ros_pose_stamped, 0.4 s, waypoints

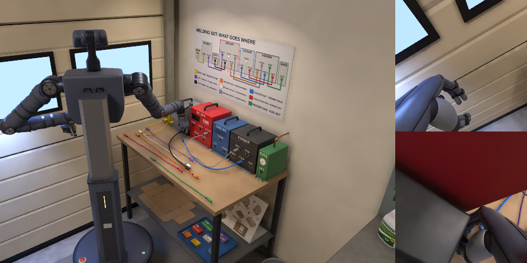R 508 -548 862, 42 10 -90, -80 -43 -42, 13, tips 8 32 123, 26 59 126, 5 60 124, -10 43 56, -22 42 51. L 288 203 986, 16 -11 -98, -86 -50 -9, 23, tips 15 -27 125, 24 -66 126, 7 -66 125, -10 -40 66, -22 -40 59. Base. Camera -1672 -212 1938, 88 -18 -44, -18 -98 3
right_pose: {position: {x: 0.5078, y: -0.5482, z: 0.8618}, orientation: {x: -0.831, y: 0.510, z: -0.155, w: 0.158}}
right_gripper: {position: 0.0125}
right_thumb: {thumb_x: 0.0075, thumb_y: 0.0322, thumb_z: 0.1233}
right_index: {index_x: 0.0256, index_y: 0.0590, index_z: 0.1256}
right_middle: {middle_x: 0.0048, middle_y: 0.0604, middle_z: 0.1243}
right_ring: {ring_x: -0.0098, ring_y: 0.0429, ring_z: 0.0561}
right_little: {little_x: -0.0217, little_y: 0.0416, little_z: 0.0507}
left_pose: {position: {x: 0.2876, y: 0.2031, z: 0.9857}, orientation: {x: 0.860, y: -0.501, z: 0.099, w: 0.007}}
left_gripper: {position: 0.0235}
left_thumb: {thumb_x: 0.0149, thumb_y: -0.0275, thumb_z: 0.1246}
left_index: {index_x: 0.0241, index_y: -0.0662, index_z: 0.1258}
left_middle: {middle_x: 0.0067, middle_y: -0.0657, middle_z: 0.1253}
left_ring: {ring_x: -0.0098, ring_y: -0.0403, ring_z: 0.0662}
left_little: {little_x: -0.0217, little_y: -0.0395, little_z: 0.0594}
base: {forward: 0.0000, left: 0.0000, turn_left: 0.000}

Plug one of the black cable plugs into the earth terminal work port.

right_pose: {position: {x: 0.5029, y: -0.5425, z: 0.8613}, orientation: {x: -0.833, y: 0.507, z: -0.162, w: 0.155}}
right_gripper: {position: 0.0003}
right_thumb: {thumb_x: 0.0167, thumb_y: 0.0581, thumb_z: 0.1134}
right_index: {index_x: 0.0206, index_y: 0.0440, index_z: 0.1196}
right_middle: {middle_x: 0.0059, middle_y: 0.0495, middle_z: 0.1194}
right_ring: {ring_x: -0.0100, ring_y: 0.0428, ring_z: 0.0560}
right_little: {little_x: -0.0213, little_y: 0.0416, little_z: 0.0506}
left_pose: {position: {x: 0.2895, y: 0.2007, z: 0.9857}, orientation: {x: 0.860, y: -0.501, z: 0.098, w: 0.007}}
left_gripper: {position: 0.0240}
left_thumb: {thumb_x: 0.0151, thumb_y: -0.0275, thumb_z: 0.1245}
left_index: {index_x: 0.0241, index_y: -0.0663, index_z: 0.1258}
left_ring: {ring_x: -0.0098, ring_y: -0.0398, ring_z: 0.0660}
left_little: {little_x: -0.0216, little_y: -0.0395, little_z: 0.0595}
